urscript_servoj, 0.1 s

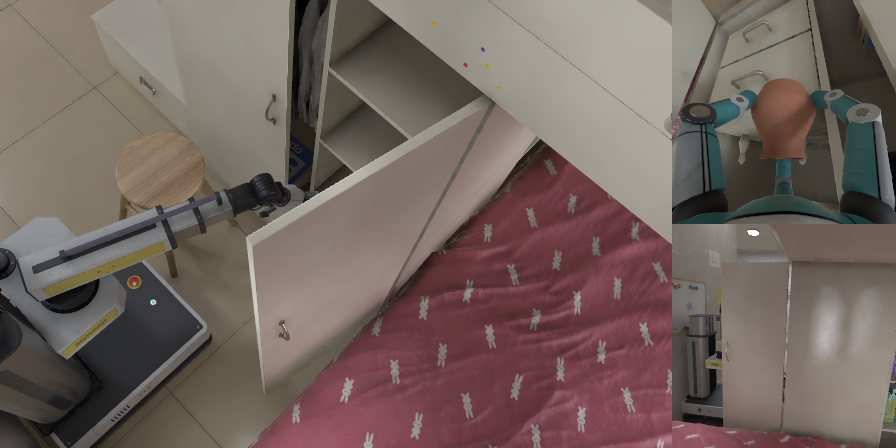R joints 20 65 66 -3 -58 -55, 706 -250 572, 48 -22 -85, 74 62 26, 66, tips 0 -42 146, 36 21 146, -35 19 147. Torso joints 301. Camera 64 -782 2356, 34 22 -91, 69 -72 9
servoj([0.3504, 0.065, 0.066, -0.0455, -1.0117, -0.9678])
rq_move(136)
set_thumb([0.000, -0.042, 0.146])
set_index([0.036, 0.021, 0.146])
set_middle([-0.035, 0.019, 0.147])
set_torso([0.301])

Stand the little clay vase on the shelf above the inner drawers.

servoj([0.4134, 0.090, 0.091, 0.0549, -1.0122, -1.1560])
rq_move(163)
set_thumb([0.000, -0.032, 0.144])
set_index([0.022, 0.013, 0.143])
set_middle([-0.021, 0.011, 0.143])
